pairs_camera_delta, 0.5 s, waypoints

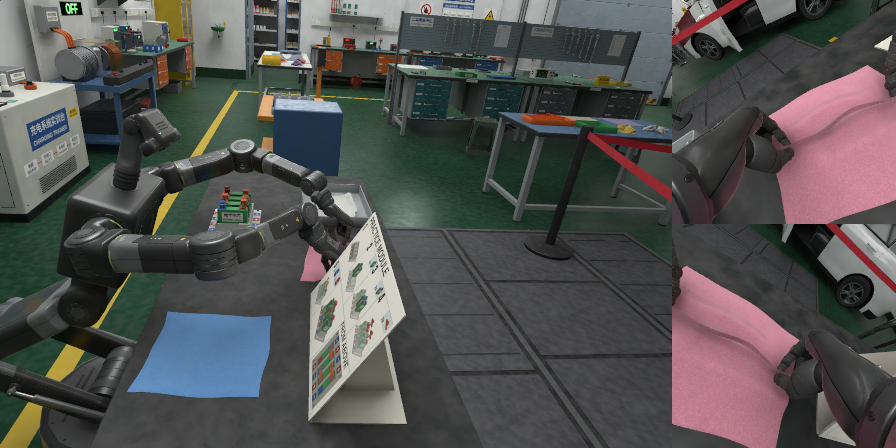R -5 152 1289, -8 86 50, 99 11 -3, 0, tips 16 36 123, 17 51 123, 7 45 62, -10 43 56, -22 42 51. L 10 69 1462, -10 97 20, -99 -11 2, 0, tips 17 -38 123, 17 -53 123, 7 -45 63, -10 -43 56, -22 -42 51. Base. Camera 1513, 8 -90 -44

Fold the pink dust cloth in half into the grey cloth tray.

R: position x=+3 y=-9 z=-5 rotation rx=-0.2 ry=+0.1 rz=+0.0 thumb thumb_x=+4 thumb_y=+36 thumb_z=-18 index index_x=+5 index_y=-27 index_z=-16 middle middle_x=+0 middle_y=+0 middle_z=+0 ring ring_x=+0 ring_y=+0 ring_z=+0 little little_x=+1 little_y=-1 little_z=+1 | L: position x=+3 y=-10 z=-4 rotation rx=+0.2 ry=+0.0 rz=+0.1 thumb thumb_x=+3 thumb_y=-34 thumb_z=-18 index index_x=+5 index_y=+28 index_z=-17 middle middle_x=+0 middle_y=+0 middle_z=+0 ring ring_x=+0 ring_y=+0 ring_z=+0 little little_x=+0 little_y=+0 little_z=+0 | base forward=+0 left=+0 turn_left=+0.0
